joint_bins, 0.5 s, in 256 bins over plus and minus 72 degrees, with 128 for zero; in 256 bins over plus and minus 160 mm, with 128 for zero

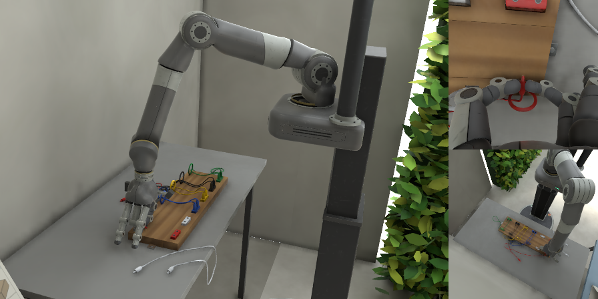R joints -28 68 1 95 0 19 -71, 524 270 32, 0 5 -100, 0 100 5, 5, tips 0 -17 156, 30 113 167, 0 12 159, -30 110 169. Torso joints 976. Base. Camera -93 1482 851, 26 -89 -37, -95 -30 6

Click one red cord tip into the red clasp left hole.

134 123 136 142 130 119 128 0 128 126 129 128 120 133 128 131 129 128 124 131 128 128 128 128
